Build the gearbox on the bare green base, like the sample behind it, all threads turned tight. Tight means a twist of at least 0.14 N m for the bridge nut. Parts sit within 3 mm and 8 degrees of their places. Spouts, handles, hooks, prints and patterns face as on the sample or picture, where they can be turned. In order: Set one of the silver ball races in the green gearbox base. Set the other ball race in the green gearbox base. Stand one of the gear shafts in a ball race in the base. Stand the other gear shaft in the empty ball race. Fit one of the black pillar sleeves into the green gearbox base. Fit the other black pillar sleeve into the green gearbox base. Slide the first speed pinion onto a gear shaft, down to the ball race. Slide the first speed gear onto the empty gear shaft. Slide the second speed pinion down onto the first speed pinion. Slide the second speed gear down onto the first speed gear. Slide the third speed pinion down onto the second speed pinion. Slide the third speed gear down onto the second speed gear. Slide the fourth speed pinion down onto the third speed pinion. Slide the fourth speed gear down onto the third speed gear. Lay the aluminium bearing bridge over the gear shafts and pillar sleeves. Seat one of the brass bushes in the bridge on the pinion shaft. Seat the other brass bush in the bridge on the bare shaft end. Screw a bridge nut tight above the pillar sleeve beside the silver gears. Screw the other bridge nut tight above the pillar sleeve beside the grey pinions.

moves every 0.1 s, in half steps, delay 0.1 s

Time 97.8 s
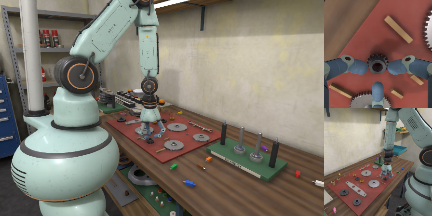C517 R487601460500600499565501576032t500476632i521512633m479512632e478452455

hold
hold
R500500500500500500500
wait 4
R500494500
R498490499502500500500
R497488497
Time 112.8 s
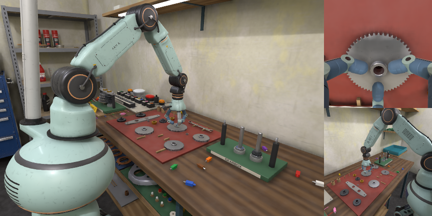C517 R521605502500600500485500599033t500476632i521512633m479512633e481473465

R500516500
hold
hold
Rt500511500i490494500m510494500
hold
Rt500510500i491495500m509495500
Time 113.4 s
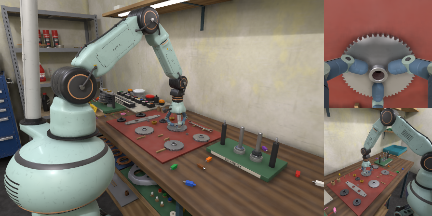C517 R521606502500600500485500599024t500480633i518510633m482510633e481474466

Rt500506493i488493490m512493490
Rt500517484i476486475m524486474
Rt500523476i469482461m531482460
Rt500523479i470484465m531483464
Rt500523480m531483465
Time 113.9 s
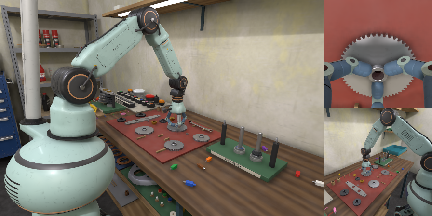C517 R521606502500600500485500599021t500482632i517509632m483509632e481474466

hold
hold
R501484498
R505466495
R517448484
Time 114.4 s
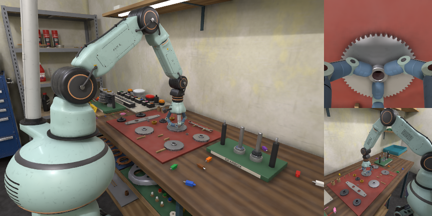C517 R521604502500600500485500599021t500482632i517508632m484509632e480472464

R528434469
R544430451
R554434440
R559436435
R561436434
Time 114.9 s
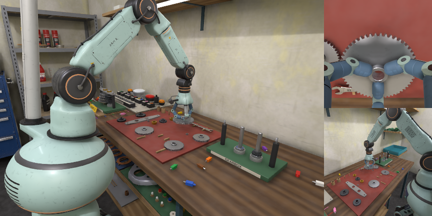C517 R533586489500600500485500599021t500482632i517508632m484510632e480463453

R562436434
R560438432500500500500
R560438432
R560442432
R565452429
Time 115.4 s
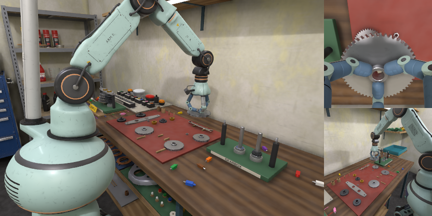C517 R550570470500600501485499599021t500482632i517508632m484510632e483459442

R569464426
R570480424
R572490421
R571496419
R568496422i468485465m530482465
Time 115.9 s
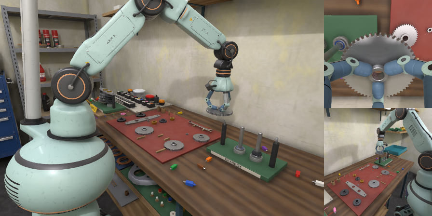C517 R568565451500600501485499599021t500482632i517508632m484510632e493465433

R560498432
R551498445
R538502460
R525504474
R511502487
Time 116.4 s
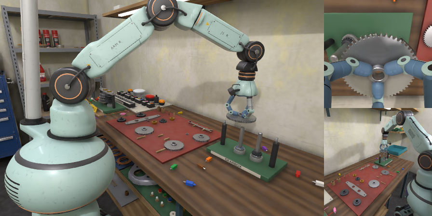C517 R582567436499600501485499599021t500482632i517509632m484509632e501473427

hold
hold
hold
R500510500
R500524500
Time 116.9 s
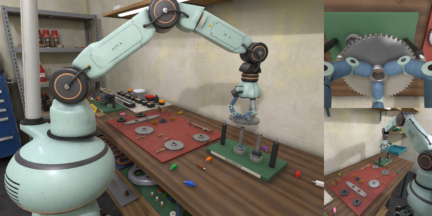C517 R583567435500600500485500599021t500482632i517509632m484509632e502474427

R498528500
R498522500
R500518500
R500516500
hold
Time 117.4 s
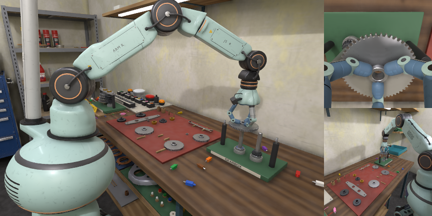C517 R583575435500600500485500599021t500482632i517509632m484509632e504476427

hold
hold
hold
R498514500
R498534500
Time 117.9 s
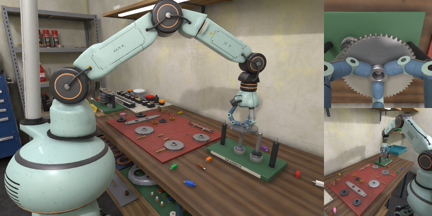C517 R583577435500600500485500599021t500482632i517509632m484509632e504477427

R498554500
R500564500
R500564500
R498556500i468486464m530482464
R498542500
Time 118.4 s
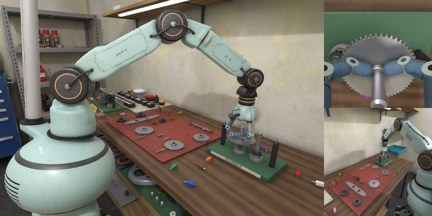C517 R583594435500600500485500599021t500482632i517509632m483509632e509485428

R498526500
R498510500
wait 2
R500504500t500512492i480491485m519489485
R500502500t500500501i499500500m501500500
R500500500t500498500i501501500m499501500
R500500500t500496500i504502500m497502500
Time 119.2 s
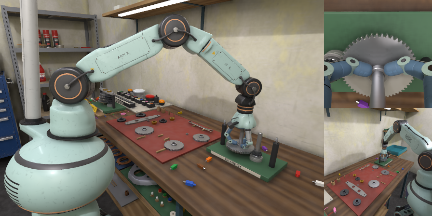C517 R583597435500600500485500599023t500481632i517510633m482510633e510487428

Rt500496499i504502500m497502500
R500496500
R500482500m497501500
R500466500t500499500m499501500
R498446500t500499501
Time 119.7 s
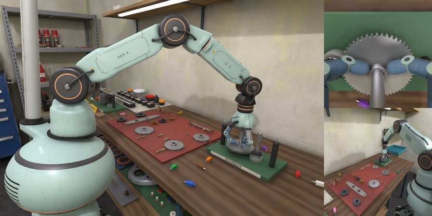C517 R583595435500600500485500599031t500477631i521511632m479512632e509485428

R498426500
R498410499
R495404503
R474420529498498500500
R452448557498496500500
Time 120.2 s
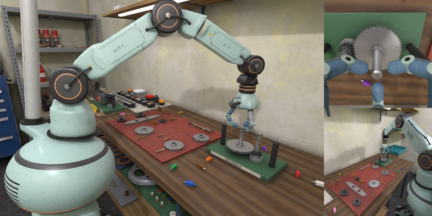C517 R580571437500600500485500599032t500476632i521511632m479512632e501472428

R435474573500494500500
R430492578500492502500
R429500581500492502500
R429502581500494502500
R429506581500494502500
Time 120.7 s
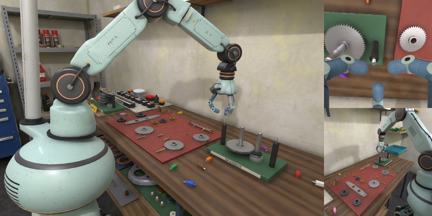C517 R561568458500600500478500598032t500476632i521511632m479512632e488462437

R428514579500492500500
R430524578500492500500
R432530578502494501500
R434534575502494501500
R433534573500492500500
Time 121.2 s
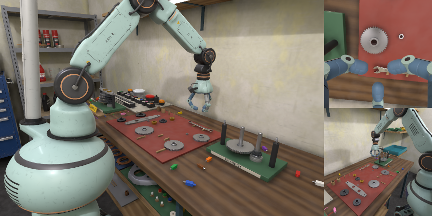C517 R544574478500600500473500596032t500476632i521512632m479512632e480459447

R432536576500492500500
R432536578500494502500
R432534576500494502500
R432534576502492500500
R434534575502492500500
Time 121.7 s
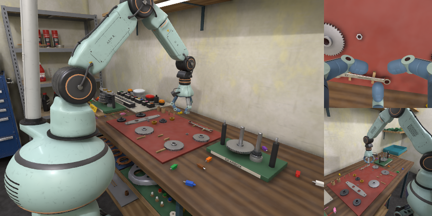C517 R525583499500600499466501594032t500476632i521511632m479512632e475462458

R434536575500494502500
R434536575500494502500
R437534572502492500500
R443534563502492500500
R454532550502494501500
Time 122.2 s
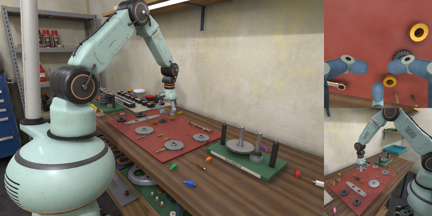C517 R505594520501600499459501591032t500476632i521512632m479512632e470469470

R471530534502494501500
R484528520500494500500
R494516508500496500500
hold
hold
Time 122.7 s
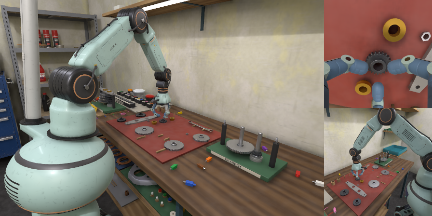C517 R501599525500600500456500590032t500476632i521512632m479512632e469472475

R500500500
R500504500
R500514502
R503524503
R503528503
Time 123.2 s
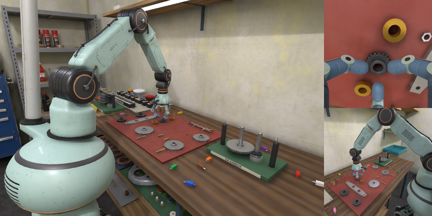C517 R501602526500600500456500590032t500476632i521512632m479512632e470474476

R502526500
R500516500
hold
hold
hold
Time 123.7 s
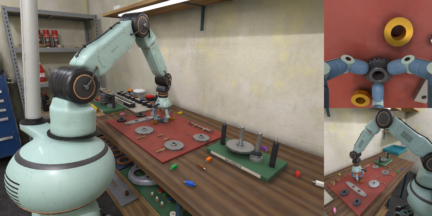C517 R501606526500600500456500590032t500476632i521511632m479512632e471477477

Rt500512500i490495500m510494500
hold
Rt500505500i495498500m505497500
Rt500507493i487493489m512493489
Rt500517483i476486474m524486474
Rt500524477i470483463m531482463
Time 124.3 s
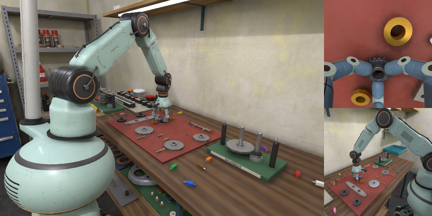C517 R501606526500600500456500590021t500482632i516508632m484510632e471477477

Rt500523480i471484468m529483468
Rt500519485i473486474m525484475
Rt500516488i476488479m522486480
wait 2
R500482500
R501464498
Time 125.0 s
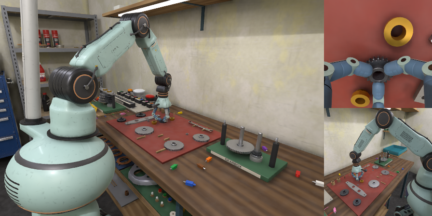C517 R501606526500600500456500590020t500483631i517508632m484510631e470476477

R508448490
R519438477500502500500t500517486i475487476m523485477
R537442456500504500500t500520483i472486472m526483473
R555452436500506500500t500522481i470485468m528482469
R565458427500506500500t500523480i469484466m529482467
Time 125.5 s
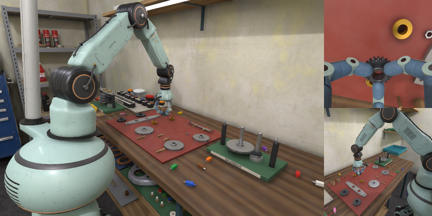C517 R509590517500600501458500591020t500483631i517508631m484510631e470466467

R566462423498506500500
R566464423498506500500
R566464425500506500500
R566464425500506500500
R568464422498506500500
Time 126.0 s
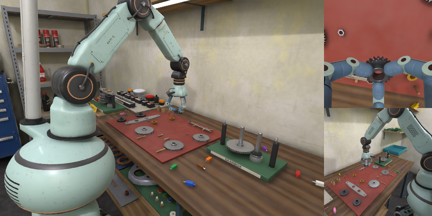C517 R526581498500600501463499593020t500483631i517508632m484510631e475460454

R566464423498506500500
R566464425500506498500
R566464425500506498500
R566464423498506500500
R568466422498506500500
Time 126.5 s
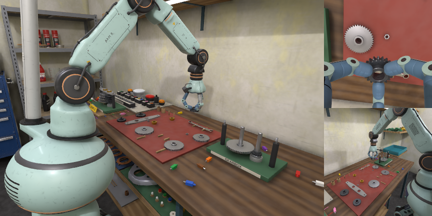C517 R546570475500600501469499595020t500483631i517508632m484510631e480458444

R570472422498506499500
R570482422500506498500
R570490422500506500500
R571496419500506500500
R571498418500506498500
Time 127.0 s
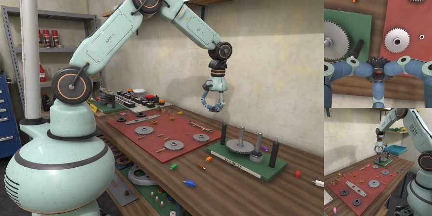C517 R563565455499600501474499596020t500483631i517508632m484510631e490463435

R571498419498506499500
R571498419498506499500
R570500422500506498500
R568500422500506500500i468485466m528481468
R560502430500506500500
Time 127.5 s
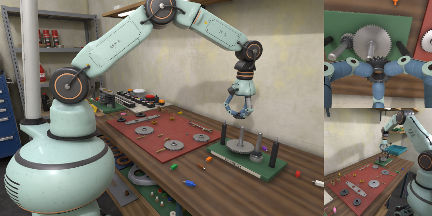C517 R583565433500600500479500598020t500483631i517509632m484510631e503474425

R550504443500506498500
R537504458500506498500
R524506472500506498500
R511504487
hold
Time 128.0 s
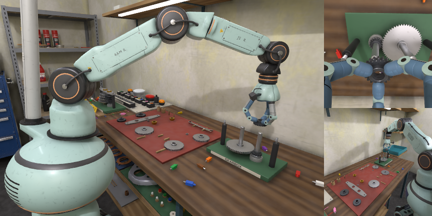C517 R594567421500600500484500599020t500483631i517509632m484510631e509483419

hold
R502514501
R502528500
R502534500
R500530500
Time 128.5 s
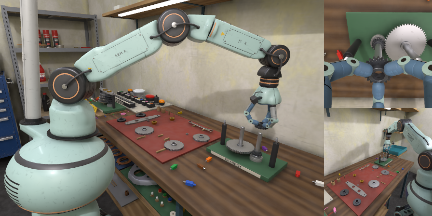C517 R594571421500600500485500599020t500483631i517509632m484510631e510485419

R500526500
R500520500
hold
R500502500
hold
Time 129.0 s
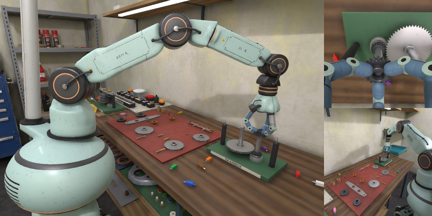C517 R594576421500600500485500599020t500483631i517509632m484510631e511487419

hold
R500514500
R500530500
R500546502
R500554502
R498554500
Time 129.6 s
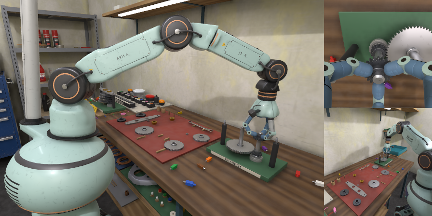C517 R594585421500600500485500599020t500483631i517509632m484510631e513491420

R498548500
R500534502i468486465m528480467
R500524500
R500512500
hold
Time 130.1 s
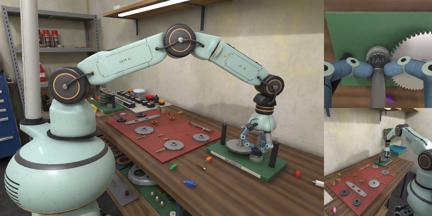C517 R594594421500600500485500599020t500483631i517509631m484510631e514495420

hold
R500504500t500513491i480491485m517487486
R500502500t500499500i499500500m501500500
R500500500t500498500i501501500m499501500
Rt500496500i504502500m497502500
R500500500t500496500m497502500
